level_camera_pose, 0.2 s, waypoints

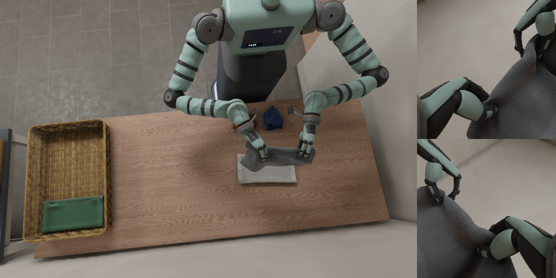R 196 873 106, 32 71 -63, 33 -71 -63, 5, tips 14 32 103, 17 49 105, 4 50 104. L 345 874 121, -12 71 -70, 13 71 70, 5, tips 17 -31 103, 17 -49 104, 3 -49 104. Base. Camera 1186, -1 98 20, 100 1 0
R549718277532571437533429437005t500500500i500500500m500500500 L586719280488571430513571570005t500500500i500500500m500500500 B500500500

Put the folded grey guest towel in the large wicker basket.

R549720277535572440537431438000t500512495i500491497m499497499 L587720280489572432512569571000t498487495i500508497m500502499
